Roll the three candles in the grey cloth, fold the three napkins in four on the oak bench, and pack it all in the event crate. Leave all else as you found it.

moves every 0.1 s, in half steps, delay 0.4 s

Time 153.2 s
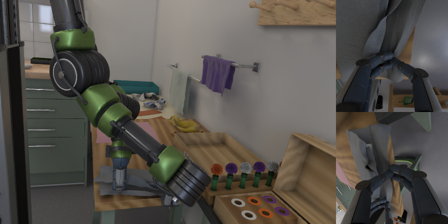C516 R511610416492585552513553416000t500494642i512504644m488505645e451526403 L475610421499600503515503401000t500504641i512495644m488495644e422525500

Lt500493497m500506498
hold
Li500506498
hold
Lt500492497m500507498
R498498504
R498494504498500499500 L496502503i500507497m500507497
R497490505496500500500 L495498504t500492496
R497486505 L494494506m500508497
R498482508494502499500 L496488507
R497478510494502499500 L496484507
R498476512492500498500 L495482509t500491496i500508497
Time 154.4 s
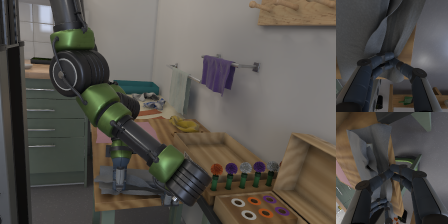C516 R510610416492585552513552416000t500494642i512504644m488505645e451526404 L475610421500600503515503401000t500502642i512496644m488496644e422525500

R498476512492500498500 L497482510
R497478514492500498500 L497480510
R498480512 L498484508m500508496
L497490505t500491495i500508496m500509496
hold
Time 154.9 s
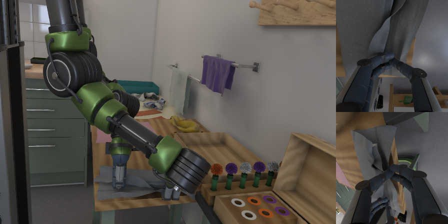C516 R510607417493588548513548413000t500494642i512504644m488505645e446527406 L475608422499600503515503401000t500502642i512496644m488497645e421526502

hold
R499496502 L498498499t500494498i500506498m500506498
R498492504 L498496499t500497499i500503499m500503499
R497488505498500499500 L499494497t500501500i500501500m500500499
R495484509 L500492496t500506502i500496501m500495501
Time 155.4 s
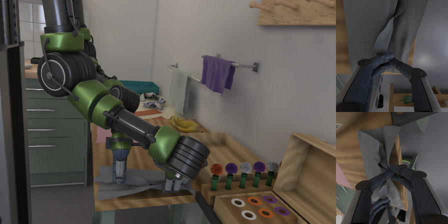C516 R510603419493589545513545412000t500494642i512504644m488505645e442528408 L474605423499600503515503401000t500502642i512496644m488497645e420526504

R497480510496500498500 L501490494t500511502i500491501m500491501
R498478512 L500488491i500492501
R500478513496500500500 L500488491t500509501i500492501m500492501
R497478514 L501490489t500505501
R497480514496500500500 L501492489t500505500i500495500m500496500
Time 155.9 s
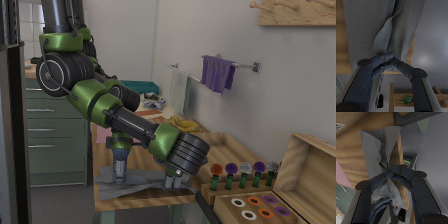C516 R510601420494590544513544411000t500494642i512504644m488505645e441528409 L475604423499600503515503401000t500506644i512494645m488494645e420526504

R496480516 L501492489t500505500i500495500m500496500
R498480517496500498500 L500492491t500504500m500496500
R498480517496500500500 L500494491t500504500i500496500m500495500
R498482517494500499500 L500494491i500497500
R499484515 L500496491t500503500i500497500m500497500
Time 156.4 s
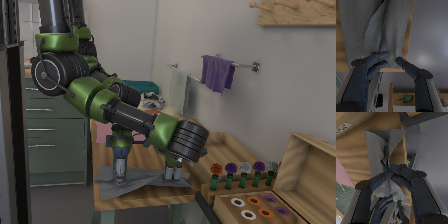C516 R510597423494591541513542410000t500494642i512504644m488505645e438528411 L475602420499600503515503401016t500517645i512484646m488484646e421526502

R498488512496500498500 L500496491
R499490511 L501496494
R499494506498500499500
hold
hold
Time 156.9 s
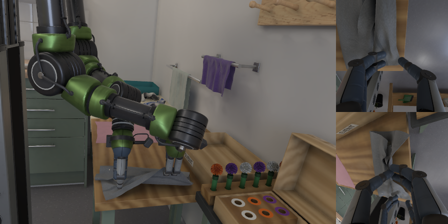C516 R510593426494592538514539409000t500494642i512504644m488505645e435529412 L476601418499600503515503401027t500523645i512479646m488479647e422525500

hold
L499500502501500498500
L503500504503498495500
L504500505505498491500i500499500m500499500
L509500505506498489500
L509500505507498488500
L509502505507498488500t500501500
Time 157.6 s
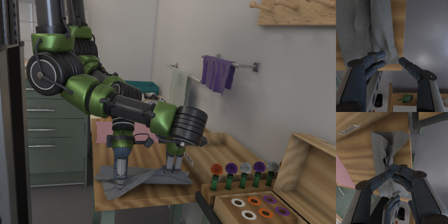C516 R510593427495593537514538408000t500494642i512504644m488505645e434529412 L476601417500600503515503401028t500523645i512478646m488478647e422525499

L509504505506498489500
L509504505504498488500
L511504506503498490500
L509504505505498491500
L509506505504498493500
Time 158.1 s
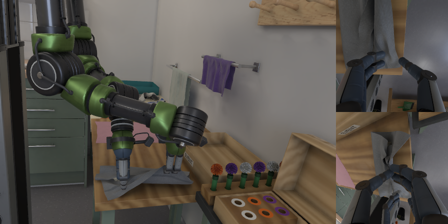C516 R510593427495593537514538408000t500494642i512504644m488505645e434529412 L478601418507599508517506402029t500524645i512477647m488477647e422525499

L510506503
L509506505502500496500
L507506504502500496500
L507508504
L505510503
